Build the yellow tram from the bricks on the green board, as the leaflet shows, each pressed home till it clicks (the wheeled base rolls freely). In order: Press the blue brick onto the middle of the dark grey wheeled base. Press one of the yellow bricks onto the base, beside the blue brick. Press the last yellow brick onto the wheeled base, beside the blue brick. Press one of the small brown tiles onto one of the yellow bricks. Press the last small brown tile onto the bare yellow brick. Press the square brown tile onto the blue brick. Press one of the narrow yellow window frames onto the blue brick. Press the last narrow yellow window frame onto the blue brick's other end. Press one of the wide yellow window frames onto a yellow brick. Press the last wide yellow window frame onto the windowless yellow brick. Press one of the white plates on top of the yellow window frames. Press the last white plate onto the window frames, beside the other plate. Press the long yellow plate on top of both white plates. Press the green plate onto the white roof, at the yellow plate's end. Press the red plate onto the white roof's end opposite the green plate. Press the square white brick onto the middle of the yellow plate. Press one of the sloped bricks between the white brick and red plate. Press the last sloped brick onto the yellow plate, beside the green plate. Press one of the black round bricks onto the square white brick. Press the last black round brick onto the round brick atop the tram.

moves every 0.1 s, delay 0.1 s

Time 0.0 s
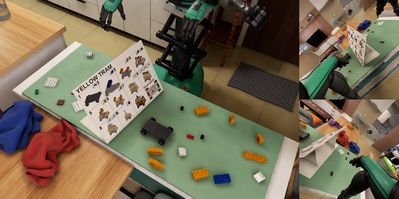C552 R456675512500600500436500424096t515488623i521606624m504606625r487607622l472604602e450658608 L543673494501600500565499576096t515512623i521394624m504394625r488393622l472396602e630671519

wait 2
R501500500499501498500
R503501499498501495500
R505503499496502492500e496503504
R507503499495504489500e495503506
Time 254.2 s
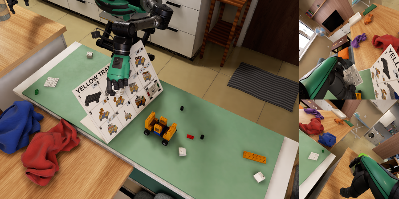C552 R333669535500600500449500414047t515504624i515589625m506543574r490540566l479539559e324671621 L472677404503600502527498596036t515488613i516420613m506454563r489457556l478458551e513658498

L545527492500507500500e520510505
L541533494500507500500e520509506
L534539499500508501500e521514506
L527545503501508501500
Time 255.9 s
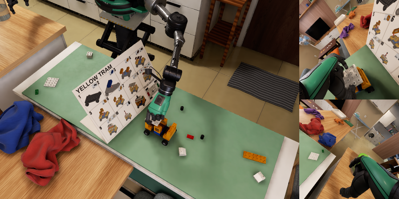C552 R333669535500600500449500414047t515504624i515589625m506543574r490540566l479539559e324671622 L503723404502600503553496585036t515488613i516420613m506454563r489457556l478458551e529674504

L498504501502501500500
L500503500
L501502500
L501502500
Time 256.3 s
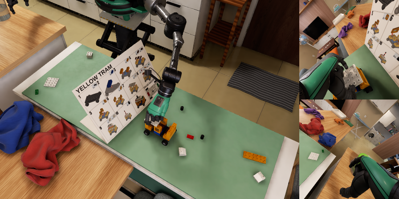C552 R333669535500600500449500414047t515504624i515589625m506543574r490540566l479539559e324671622 L503724404502600505554495584036t515488613i516420613m506454563r489457556l478458551e528675504

L500502500
hold
L500501501
L500502501
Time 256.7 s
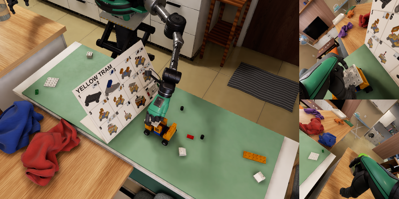C552 R333669535500600500449500414047t515504624i515589625m506543574r490540566l479539559e324671622 L502725404502600505554495584036t515488613i516420613m506454563r489457556l478458551e528675504

L500502500
L500499500
hold
hold
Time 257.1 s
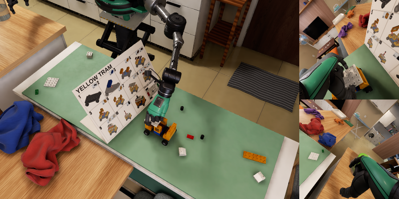C552 R333669535500600500449500414047t515504624i515589625m506543574r490540566l479539559e324671622 L502725404502600505554495584036t515488613i516420612m506454563r489457556l478458551e528675504

hold
hold
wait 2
L501499500
hold
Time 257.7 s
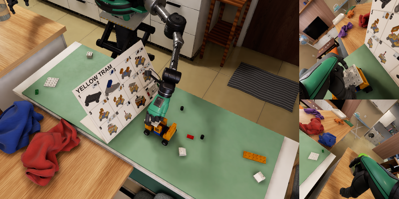C552 R333669535500600500449500414047t515504624i515589625m506543574r490540566l479539559e324671622 L503725404502600505554495584036t515488613i516420612m506454563r489457556l478458551e528675504

L501499501
L501501501
L501503501
L501502501
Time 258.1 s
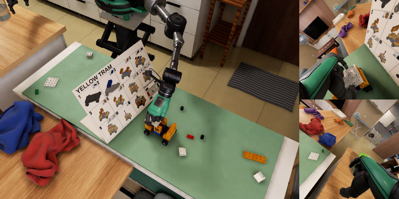C552 R333669535500600500449500414047t515504624i515589625m506543574r490540566l479539559e324671622 L503726404502600505554495584036t516488613i516420612m506454563r489457556l478458551e528675504

L501502501
L502502502
hold
hold
